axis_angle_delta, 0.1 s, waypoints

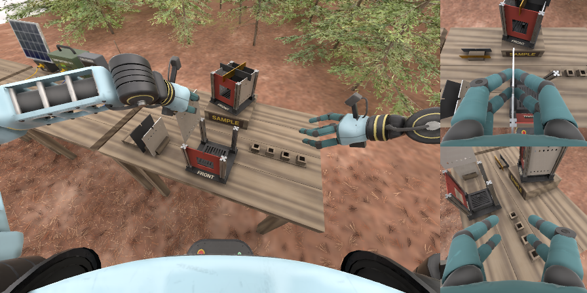R 446 -281 256, 54 54 -64, 71 -71 0, 46, tips 19 -31 131, 19 31 131, -19 31 131, -19 -30 131. L 522 103 297, 67 -23 -71, -34 -94 -1, 0, tips 18 5 130, 19 -6 130, -19 -6 131, -19 5 130. Base. Camera 127 0 595, 60 1 -80, 1 -100 0

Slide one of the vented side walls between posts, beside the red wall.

right position: 0.0 0.0 0.0; gripper: 4.6; thumb: 0.0 -0.1 0.0; index: 0.0 0.0 0.0; middle: 0.0 0.0 0.0; ring: 0.0 0.0 0.0
left position: -0.1 0.0 -0.5; rotation: -0.94 -0.05 -0.34 0.7; thumb: 0.0 -2.4 -1.5; index: 0.0 3.5 -2.8; middle: 0.0 3.6 -2.9; ring: 0.0 -3.4 -2.6
base: 0.0 0.0 0.0
